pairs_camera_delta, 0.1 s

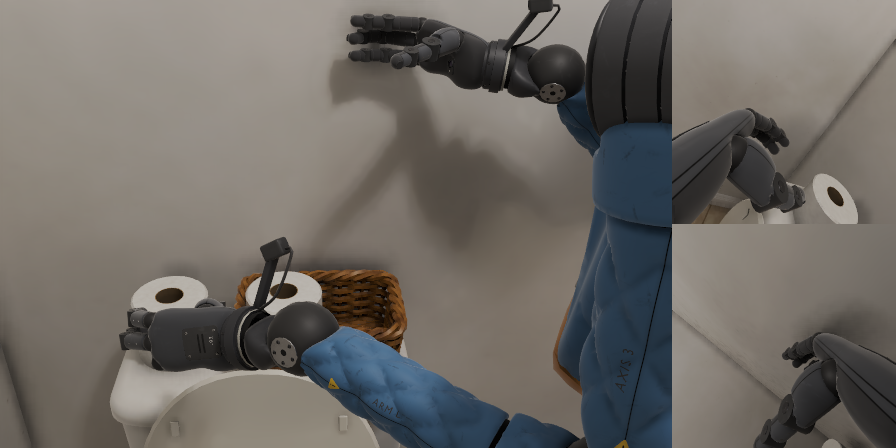R 53 -222 838, -92 16 -35, -38 -52 76, 96, tips 17 -13 122, 29 106 124, 6 107 125, -18 107 121. L -193 110 808, -32 -1 95, 94 -17 31, 57, tips 17 -10 124, 27 -84 125, 6 -84 124, -13 -40 67. Camera 1385, 0 -88 -48

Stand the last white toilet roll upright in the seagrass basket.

R: position x=+0 y=+0 z=+0 rotation rx=+0.0 ry=+0.0 rz=+0.0 | L: position x=-10 y=-6 z=+23 rotation rx=-5.0 ry=-3.3 rz=-7.0 grip=+1 thumb thumb_x=+0 thumb_y=+0 thumb_z=+0 index index_x=+0 index_y=+0 index_z=+0 middle middle_x=+0 middle_y=+1 middle_z=+0 ring ring_x=+0 ring_y=+0 ring_z=+0
